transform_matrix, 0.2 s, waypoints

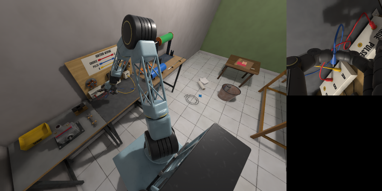R 763 1 94, 39 22 -89, 65 62 44, 4, tips 0 -15 157, 30 103 174, 0 13 159, -30 95 176. Base. Camera 1 154 830, 52 -41 -75, -62 -78 0
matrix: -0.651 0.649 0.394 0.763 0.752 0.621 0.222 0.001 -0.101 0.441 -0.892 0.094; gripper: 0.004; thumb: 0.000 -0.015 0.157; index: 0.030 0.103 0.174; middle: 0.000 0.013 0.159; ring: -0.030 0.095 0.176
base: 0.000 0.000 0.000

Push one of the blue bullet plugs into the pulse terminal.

matrix: -0.781 0.509 0.361 0.770 0.619 0.705 0.346 0.010 -0.078 0.494 -0.866 0.092; gripper: 0.000; thumb: 0.000 0.002 0.148; index: 0.030 0.108 0.170; middle: 0.000 -0.016 0.136; ring: -0.030 0.094 0.176
